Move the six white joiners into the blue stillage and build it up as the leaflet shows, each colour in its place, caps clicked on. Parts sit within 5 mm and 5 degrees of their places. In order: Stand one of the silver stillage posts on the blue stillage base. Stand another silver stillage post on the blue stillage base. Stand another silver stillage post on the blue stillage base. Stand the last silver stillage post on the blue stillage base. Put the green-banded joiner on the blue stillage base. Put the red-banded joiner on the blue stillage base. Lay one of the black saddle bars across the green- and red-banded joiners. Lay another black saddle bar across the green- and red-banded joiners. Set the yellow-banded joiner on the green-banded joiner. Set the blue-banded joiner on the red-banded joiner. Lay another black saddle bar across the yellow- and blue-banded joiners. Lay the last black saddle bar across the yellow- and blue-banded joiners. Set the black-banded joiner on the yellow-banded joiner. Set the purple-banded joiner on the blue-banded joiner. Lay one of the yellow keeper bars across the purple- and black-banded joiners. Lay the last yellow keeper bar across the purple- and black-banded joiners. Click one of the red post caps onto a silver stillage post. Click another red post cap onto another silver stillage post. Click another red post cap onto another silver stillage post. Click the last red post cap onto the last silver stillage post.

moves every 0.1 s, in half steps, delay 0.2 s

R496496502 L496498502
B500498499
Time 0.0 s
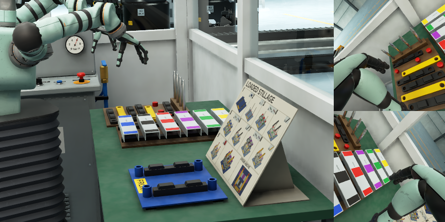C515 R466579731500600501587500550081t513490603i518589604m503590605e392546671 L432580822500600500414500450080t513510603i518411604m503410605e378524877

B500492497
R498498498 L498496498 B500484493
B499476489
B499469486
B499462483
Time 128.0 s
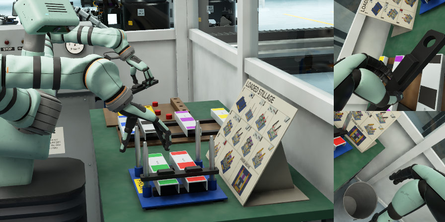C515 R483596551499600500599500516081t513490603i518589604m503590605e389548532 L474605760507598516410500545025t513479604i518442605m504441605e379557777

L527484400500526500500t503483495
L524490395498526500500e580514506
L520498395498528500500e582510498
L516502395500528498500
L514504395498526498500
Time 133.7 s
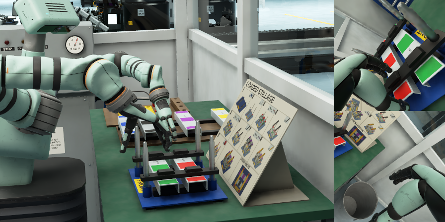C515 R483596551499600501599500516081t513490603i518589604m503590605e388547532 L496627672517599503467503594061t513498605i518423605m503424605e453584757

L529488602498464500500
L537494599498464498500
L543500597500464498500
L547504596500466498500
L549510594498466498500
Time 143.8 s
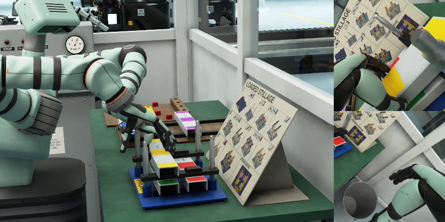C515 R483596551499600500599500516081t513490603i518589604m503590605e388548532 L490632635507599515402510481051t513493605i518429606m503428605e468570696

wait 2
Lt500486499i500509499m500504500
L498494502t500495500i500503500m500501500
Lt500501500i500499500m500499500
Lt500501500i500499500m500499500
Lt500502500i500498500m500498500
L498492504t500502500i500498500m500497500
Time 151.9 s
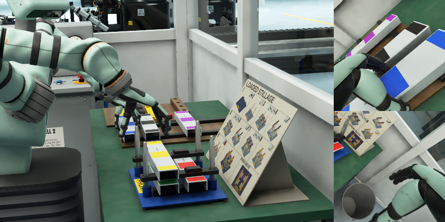C515 R483587551499600500599501516081t513490603i518589604m503590605e389531534 L456646764502599486401500483063t513499605i518423606m503423605e380552780

Li500504500m500505500
Lt499496500i500504500m500505500
Lt499496500i500504500m500499500
Li500504500m500499500
Lt500498500i500501500m500502500
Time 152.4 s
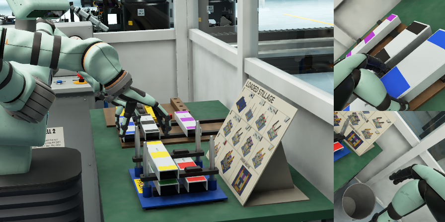C515 R483587551499600500599501516081t513490603i518589604m503590605e389531534 L456646764502599486401500483055t513495605i518427605m503427606e380553780

Lt501491500i500506500m500505500
Lt501484499i500510499m500507499
Lt501483498i500512499
L498494500t501482498i500512499m500508499
L498470500
L500446498
L503430488500502498500i499512499
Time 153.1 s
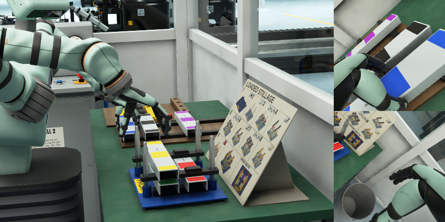C515 R483587551499600500599501516081t513490603i518589604m503590605e389531534 L456644765502599486401499483051t513493605i518429605m503429606e379551779

L510426477500504498500e477478486
L522432451500510500500
L533436430500516500500
L540438423500516500500
L540440421498516500500
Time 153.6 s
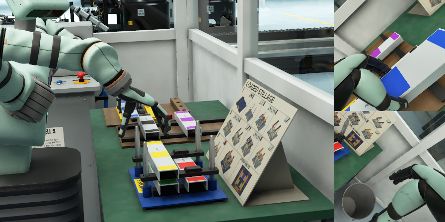C515 R483587551499600500599501516081t513490603i518589604m503590605e389531534 L460627757502599487401500488050t513493605i517430605m503429606e374546776

L538442417498518500500
L538444415500518500500
L538448415500518498500
L536454412498518498500
L537460408498518500500
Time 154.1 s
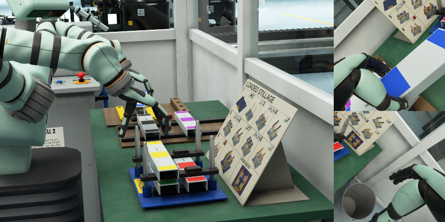C515 R483587551499600500599501516081t513490603i518589604m503590605e389531534 L472612734499599487400499505050t513493605i517429605m503429606e386552780

L537466404500520500500e605526492
L535472402500520498500
L535476400498520498500
L533484400498518498500
L531490400500516498500
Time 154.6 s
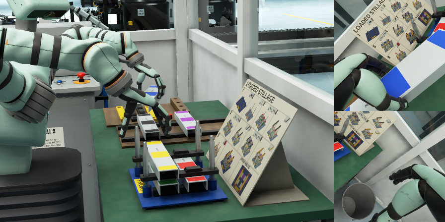C515 R483587551499600500599501516081t513490603i518589604m503590605e389531534 L483603705496599487403499525050t513493605i517429605m503429606e418561777

L531496402
L533504402498502500500
L533514402498496500500
L535522406498488498500t500482498i500512499
L535532410498480498500
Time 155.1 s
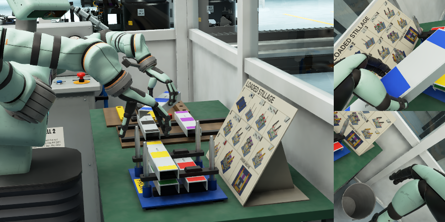C515 R483587551499600500599501516081t513490603i518589604m503590605e389531534 L493604677494599488405499531050t513493605i517429605m503429606e445564760

L532538412498472498500
L532544418498466498500
L530546424498464498500
L527546428498464498500
L527544434498464498500
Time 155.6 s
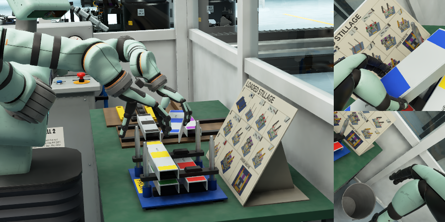C515 R483588551499600500599501516081t513490603i518589604m503590605e389531534 L502615655497599487400499509051t513493605i518430605m503429606e460567739

L524538446498470498500
L519528457498476498500
L510516479498486498500
hold
L498498504
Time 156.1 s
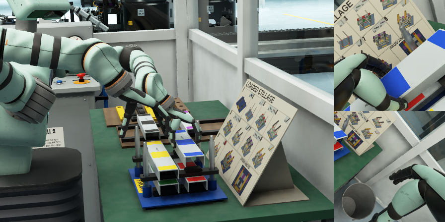C515 R483588550499600501599501516081t513490603i518589604m503590605e389531534 L509626639502599486402499481051t513493605i518430605m503429606e467572713

hold
L498498502
L500510504
L502524506502500502500
L502526504
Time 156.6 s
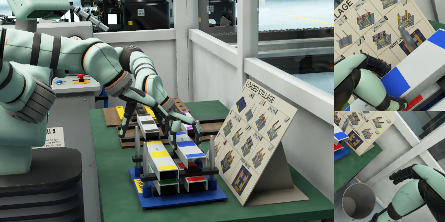C515 R483587551499600501599501516081t513490603i518589604m503590605e389531534 L509627639502599486402500481051t513493605i518430605m503429606e467573713

L498520504
L496510504
L498500502
hold
hold
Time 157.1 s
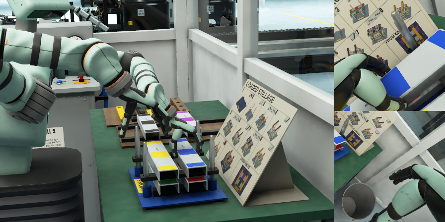C515 R483587551499600501599501516081t513490603i518589604m503590605e389531534 L509633639501599487402499481051t513493605i518430605m503429606e467577713

Lt500486499i500509500m500505499
L498496502t500495500i500503500m500502500
Lt500501500i500499500m500499500
Lt500501500i500499500m500499500
Lt500501500i500498500m500498500
L498490502t500502500i500498500m500497500
L498464502t500504500i500496500m500496500
L496438506
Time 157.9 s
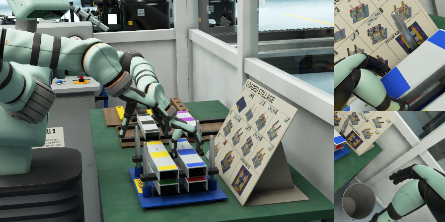C515 R483588551499600501599501516081t513490603i518589604m503590605e389531534 L510632639501599487402499481056t512496605i518427605m503427606e467576713

L488430527500506504500t500502500i500497500m500497500
L478434555502512506500
L470456580501518508500
L465478596501522510500
L463490602501522510500
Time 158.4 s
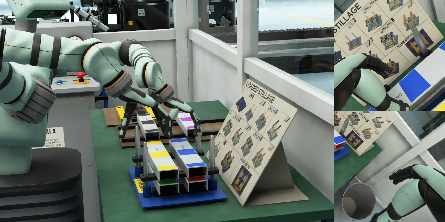C515 R483588551499600501599501516081t513490603i518589604m503590605e389531534 L506617647498599487401496487063t512499605i518423606m503423606e466568721

L461492599501522512500
L461492599503522512500
L461492599503522512500
L461492601501522512500
L463492602501522510500
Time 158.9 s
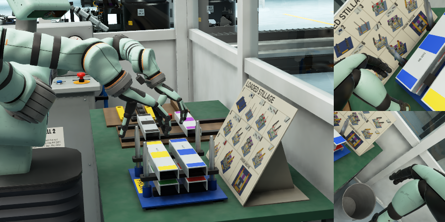C515 R483587551499600501599501516081t513490603i518589604m503590605e389531534 L496615675487599490401487508063t512499605i518423606m503422606e454567749

L464494604503518508500
L466498604503514508500
L468502604504510506500
L472504604504508504500
L474508604506504502500
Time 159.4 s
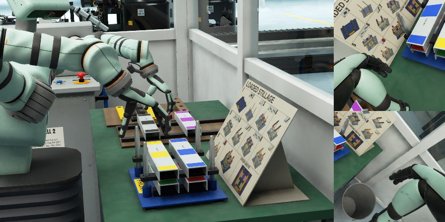C515 R483587551499600501599501516081t513490603i518589604m503590605e389531534 L486614705478597495405480525063t512499605i518423606m503422606e428566773

L476510605506498500500
L480512603506494498500
L482514603506492496500
L482516603506492494500
L484516603506490494500
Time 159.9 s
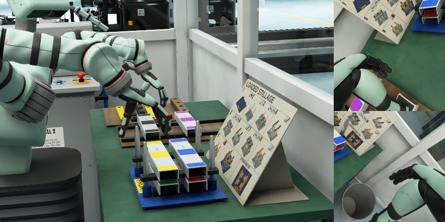C515 R483587551499600501599501516081t513490603i518589604m503590605e389531534 L480618734479598499405480522063t512499605i518423606m503422606e406563781

L484516603508490495500
L482516603508490495500
L483516601506488494500
L485516601506490494500
L484516603506490494500
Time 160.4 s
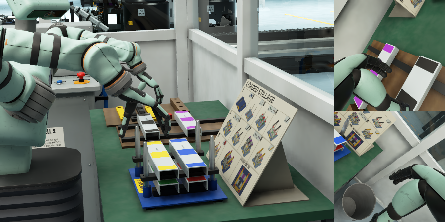C515 R483587551499600501599501516081t513490603i518589604m503590605e389531534 L477622760484599502402484513063t512499605i518423606m503422606e393558782

L482516603506490494500
L483516601508490495500
L485516601508488495500
L485516601506490494500
L485516601506490494500
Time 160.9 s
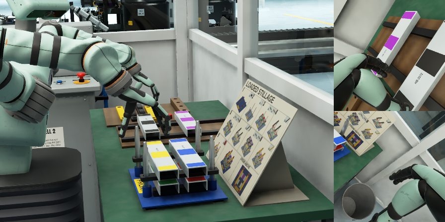C515 R483587551499600501599501516081t513490603i518589604m503590605e389531534 L473628789488599507401488502063t512499605i518423606m503422606e387556781

L485516601509490493500
L483516601509490493500
L483516601506488494500
L485516599506490494500
L487516593508490495500
